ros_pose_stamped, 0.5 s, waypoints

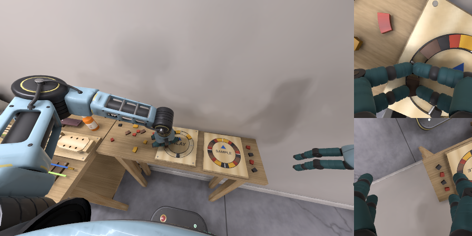R 294 -373 208, 0 1 -100, 42 91 1, 112, tips 19 -66 131, 19 66 131, -19 66 131, -19 -66 131. L 418 124 32, 18 10 -98, 44 -90 -1, 0, tips 19 6 108, 19 -7 108, -19 -12 109, -19 12 109. Base. Camera 130 12 548, 65 12 -75, 17 -98 0
right_pose: {position: {x: 0.2941, y: -0.3728, z: 0.2076}, orientation: {x: -0.214, y: -0.977, z: -0.003, w: 0.000}}
right_gripper: {position: 0.1117}
right_thumb: {thumb_x: 0.0186, thumb_y: -0.0659, thumb_z: 0.1311}
right_index: {index_x: 0.0186, index_y: 0.0658, index_z: 0.1312}
right_middle: {middle_x: -0.0186, middle_y: 0.0657, middle_z: 0.1312}
right_ring: {ring_x: -0.0186, ring_y: -0.0657, ring_z: 0.1312}
left_pose: {position: {x: 0.4178, y: 0.1238, z: 0.0320}, orientation: {x: -0.969, y: -0.224, z: -0.101, w: 0.027}}
left_gripper: {position: 0.0000}
left_thumb: {thumb_x: 0.0185, thumb_y: 0.0064, thumb_z: 0.1083}
left_index: {index_x: 0.0186, index_y: -0.0073, index_z: 0.1082}
left_middle: {middle_x: -0.0186, middle_y: -0.0124, middle_z: 0.1093}
left_ring: {ring_x: -0.0186, ring_y: 0.0120, ring_z: 0.1090}
base: {forward: 0.0000, left: 0.0000, turn_left: 0.000}

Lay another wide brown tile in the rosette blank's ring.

right_pose: {position: {x: 0.2942, y: -0.3729, z: 0.2076}, orientation: {x: -0.214, y: -0.977, z: -0.003, w: -0.001}}
right_thumb: {thumb_x: 0.0186, thumb_y: -0.0658, thumb_z: 0.1312}
right_index: {index_x: 0.0186, index_y: 0.0657, index_z: 0.1312}
left_pose: {position: {x: 0.4180, y: 0.1259, z: 0.0304}, orientation: {x: -0.968, y: -0.227, z: -0.100, w: 0.026}}
left_thumb: {thumb_x: 0.0185, thumb_y: 0.0067, thumb_z: 0.1084}
left_index: {index_x: 0.0186, index_y: -0.0072, index_z: 0.1081}
left_middle: {middle_x: -0.0186, middle_y: -0.0094, middle_z: 0.1077}
left_ring: {ring_x: -0.0186, ring_y: 0.0092, ring_z: 0.1072}
base: {forward: -0.0001, left: -0.0001, turn_left: 0.000}
